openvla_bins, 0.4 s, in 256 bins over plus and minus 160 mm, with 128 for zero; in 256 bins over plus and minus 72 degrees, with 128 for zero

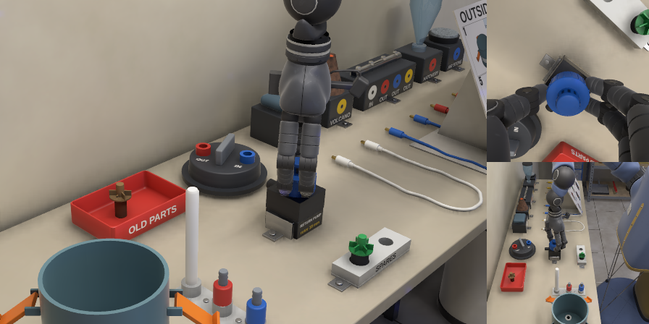R 80 16 1128, -4 89 45, -14 45 -88, 43, tips 0 -35 176, 15 30 177, -15 31 178. Camera 616, 4 -89 -46

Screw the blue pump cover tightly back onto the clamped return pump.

129 129 127 127 132 131 48 128 128 128 128 128 128 128 128 128
